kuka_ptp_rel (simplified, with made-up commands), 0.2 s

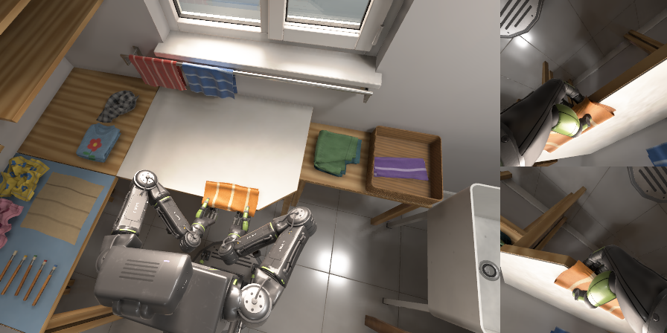R joints 72 21 -124 139 5 -111 -57, 357 -97 812, 100 0 0, 0 1 -100, 31, tips 15 23 124, 21 70 125, 4 69 125, -12 70 121, -27 72 109. L joints 72 20 -122 139 8 -111 -57, 357 89 812, 100 0 -3, 3 0 100, 21, tips 16 -38 122, 20 -62 124, 4 -86 128, -13 -63 121, -27 -65 109. Torso joints 331. Base. Camera 142 -238 1887, 36 16 -92, 25 -97 -7

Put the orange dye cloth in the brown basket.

R: PTP_REL {A1 0.21, A2 -0.04, A3 0.05, A4 0.45, A5 -0.19, A6 -0.53, A7 -0.04}
R: GRIP(30.8)
R: SET_thumb({thumb_x 0.4, thumb_y 1.0, thumb_z -0.2})
L: PTP_REL {A1 0.64, A2 0.22, A3 0.54, A4 1.08, A5 0.37, A6 -0.37, A7 -0.30}
L: GRIP(19.6)
L: SET_thumb({thumb_x 0.3, thumb_y 4.3, thumb_z 0.9})
L: SET_index({index_x 0.0, index_y -1.5, index_z 0.6})
L: SET_middle({middle_x -0.4, middle_y -0.5, middle_z 1.1})
